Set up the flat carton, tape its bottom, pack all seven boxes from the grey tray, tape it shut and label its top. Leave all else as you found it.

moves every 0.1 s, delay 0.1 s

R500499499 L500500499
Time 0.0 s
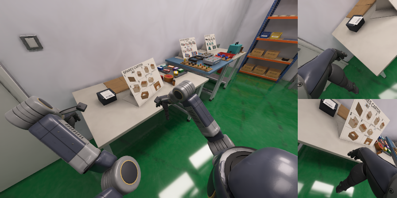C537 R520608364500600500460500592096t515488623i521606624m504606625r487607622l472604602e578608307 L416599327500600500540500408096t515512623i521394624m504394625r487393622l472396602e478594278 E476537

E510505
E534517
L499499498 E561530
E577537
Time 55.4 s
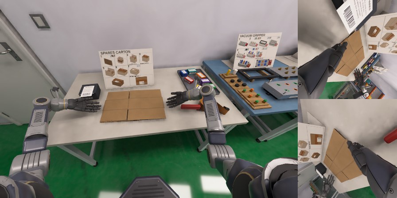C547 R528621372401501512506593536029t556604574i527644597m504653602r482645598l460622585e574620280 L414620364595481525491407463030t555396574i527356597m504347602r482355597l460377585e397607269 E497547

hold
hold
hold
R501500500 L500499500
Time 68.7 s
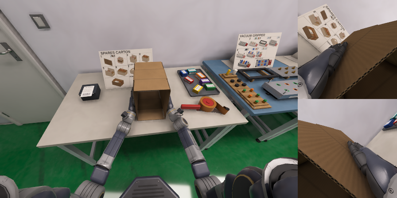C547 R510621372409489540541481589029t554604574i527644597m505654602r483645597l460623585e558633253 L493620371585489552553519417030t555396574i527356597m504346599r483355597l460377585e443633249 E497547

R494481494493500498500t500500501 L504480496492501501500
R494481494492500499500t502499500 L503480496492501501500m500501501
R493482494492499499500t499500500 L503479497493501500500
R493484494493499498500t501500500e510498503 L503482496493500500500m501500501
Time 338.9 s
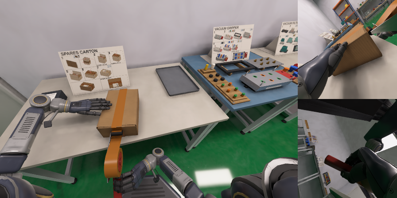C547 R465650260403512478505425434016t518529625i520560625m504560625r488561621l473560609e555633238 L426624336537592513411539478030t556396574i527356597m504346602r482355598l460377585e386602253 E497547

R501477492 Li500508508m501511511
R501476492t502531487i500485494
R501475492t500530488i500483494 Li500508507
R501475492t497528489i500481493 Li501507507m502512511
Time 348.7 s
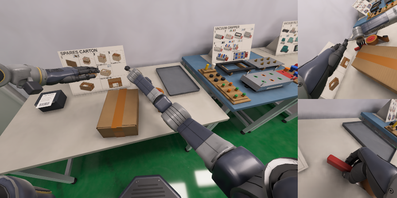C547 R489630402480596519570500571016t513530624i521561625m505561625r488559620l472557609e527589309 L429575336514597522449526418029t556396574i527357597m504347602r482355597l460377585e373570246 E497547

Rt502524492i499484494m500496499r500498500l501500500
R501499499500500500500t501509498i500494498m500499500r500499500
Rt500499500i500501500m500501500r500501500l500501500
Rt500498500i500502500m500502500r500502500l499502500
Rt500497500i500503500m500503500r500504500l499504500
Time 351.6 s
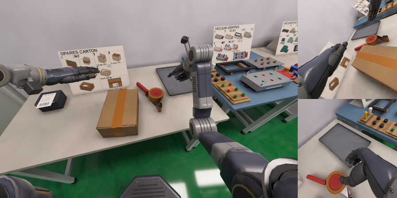C547 R539589382439573529572537559050t515514625i521579626m504579625r488579621l472582610e557604304 L429575336514597522449526418029t556396574i527357597m504347602r482355597l460377585e372570246 E497547

R553491482501505516500
R553491483500505516500
R553491483500505516500
R553491483501506516500
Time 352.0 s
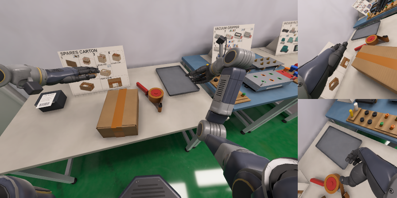C547 R561584375425556535565553554050t515514625i521579626m504579625r488579621l472582610e566606301 L429575336514597522449526418029t556396574i527357597m504347602r482355597l460377585e372570246 E497547

R553491483501506516500
R550491483500505515500
R532494488500503510500
R511498495
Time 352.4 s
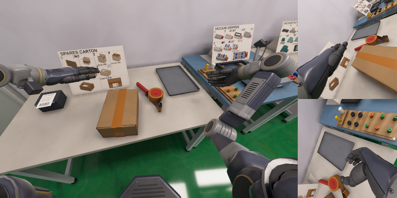C547 R582580368417537542556567549050t515514625i521579626m504579625r488579621l472582610e574604300 L429575336514597522449526418029t556396574i527357597m504347602r482355597l460377585e372570246 E497547

hold
R499499500
hold
Lt508506503i498504504m500505506r500501501
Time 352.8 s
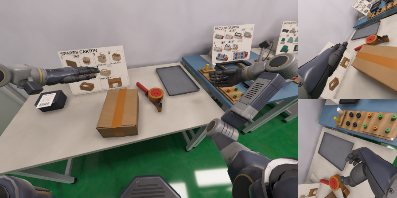C547 R583580368417536542555568549050t515514625i521579626m504579625r488579621l472582610e575604300 L429575336514597522449526418029t556396574i527357597m504347602r482355597l460377585e372570246 E497547

Lt522530519i494514514m499540523r501520516l500506506
Lt516560537i491523519m500588512r503566521l505537519
Lt484584546i491531521m502597474r506596490l514573505
Lt446586533m503564453r507579456l517574471
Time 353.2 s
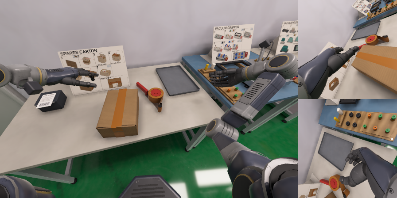C547 R583580368417537543555568549050t515514625i521579626m504579625r488579621l472582610e575604300 L429575336514597522449526418027t577436601i519375614m503415623r484401620l464400601e372570246 E497547

Lt449559514i498515507m502523464r503538453l508545457
Lt465531499m501504487
Lt485513497m500501494l504500490
Lt492505498m500500495r500500495l502499497
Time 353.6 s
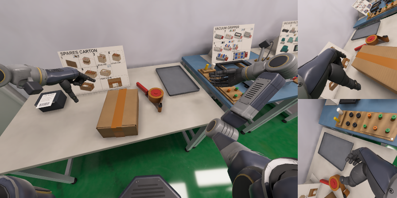C547 R583580368417537543555568549050t515514625i521579626m504579625r488579621l472582610e575604300 L429575336514597522449526418068t521509624i515396624m506457579r490461571l477462561e372570246 E497547

Rt513507501i501509500m500504501r500501500 Lr500499495
Rt540527494i502528496m500515502r499510501l500503499 Lr500500498
Rt552549479i504551482m500549495r498531498l496513496 Lr500499499
Rt539564462i504547478m500557486r496549488l492524490
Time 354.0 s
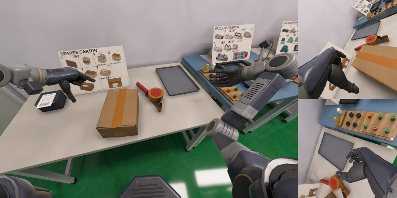C547 R583580368417537542555568549050t543529624i522598624m504590627r487586622l472584609e575604300 L429575336514597522449526418071t515512623i515396624m506456574r490460567l479461560e372570246 E497547

Rt502566454i504534477m500552476r496550477l491529484
Rt485545467i502515487r497533479l493525483
Rt486522484i501507492
Rt493506496m501505495r499505495l498507493
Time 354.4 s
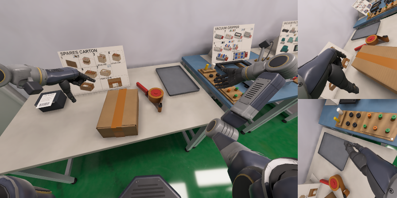C547 R583580368417537543555568549030t560601576i526642599m504650605r483642601l462617591e575604300 L429575336514597522449526418071t515512623i515396624m506456574r490460567l479461560e372570246 E497547

Rt497501500l498504495
Rt499500501
Rt499500500r500501499
Rt499500500
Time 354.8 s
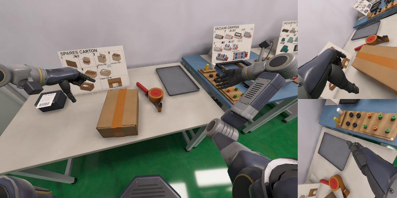C547 R583580368417537543555568549030t557603575i527643597m505654602r482644598l460622585e575604300 L429575336514597522449526418071t515512623i515396624m506456574r490460567l479461560e372570246 E497547

R500499499t500500499 L500499499
R500494499t500501500e502495498 L500494499e500493500
R500485499e502487498 L500485499e500484500
R501478499e501480500 L500478498e500478501
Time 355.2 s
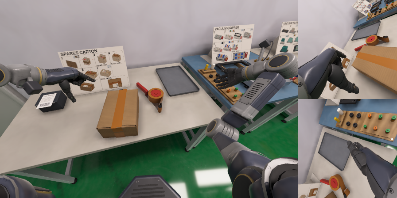C547 R583580368417537542555568549030t556604574i527643596m505654602r482645597l460623585e575605299 L429575336514597522449526418071t515512623i515396624m506456574r490460567l479461560e372571246 E497547

R500475498e500477502 L501475498e500477502
R500475499e500477502 L500474499e500477503
R500477499e500479501 L500478500e500479502
R501484499e499483498 L501485499e500483500
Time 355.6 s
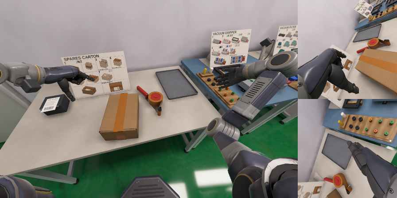C547 R583578368417537543555567549029t556604574i527643596m505654602r482645597l460623585e576604300 L429573336514597522449526418071t515512623i515396624m506456574r490460567l479461560e372570246 E497547

Re498491497 L501493499e501490499
R500499499
hold
hold
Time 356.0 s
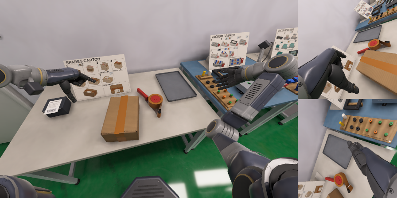C547 R583580368417537543555568549029t556604574i527643596m505654602r482645597l460623585e575604299 L429576336514597522449526418071t515512623i515396624m506456574r490460567l479461560e372570246 E497547

hold
hold
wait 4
B498505501
B495513504
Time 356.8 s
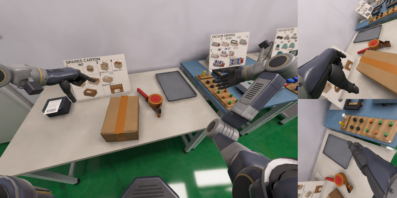C547 R583580368417537543555568549029t556604574i527643596m505654602r482645597l460623585e575604299 L429576336514597522449526418071t515512623i515396624m506456574r490460567l479461560e372569246 E497547

B491522506
B488531509
B484539511
B481546513
